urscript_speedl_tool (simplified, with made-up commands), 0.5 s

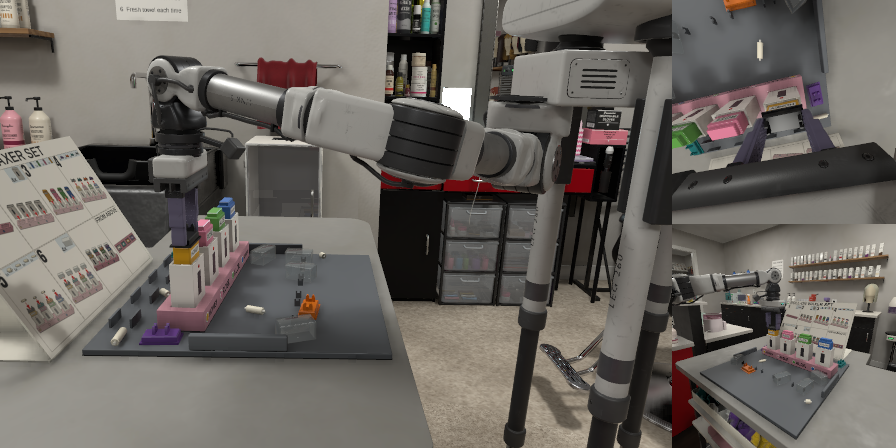R -226 224 757, -1 100 1, -2 1 -100, 49. Base. Camera 379, 1 26 96, 100 -2 0

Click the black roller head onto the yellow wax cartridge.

speedl(in_tool([0.000, -0.001, -0.001, 0.00, 0.00, 0.00]), a=5)
rq_move(115)
set_base([0.000, 0.000, 0.000])
